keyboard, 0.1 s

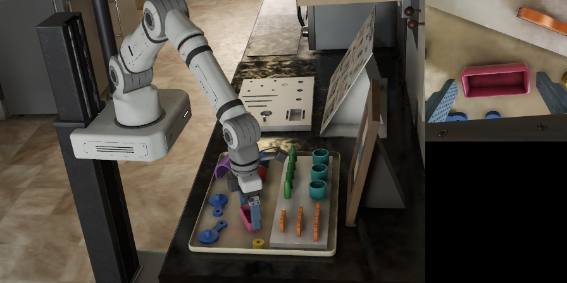R -12 905 1284, 0 100 1, 23 1 -97, 96. Base. Camera 939, -5 48 88, 99 11 0

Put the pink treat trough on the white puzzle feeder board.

> x40
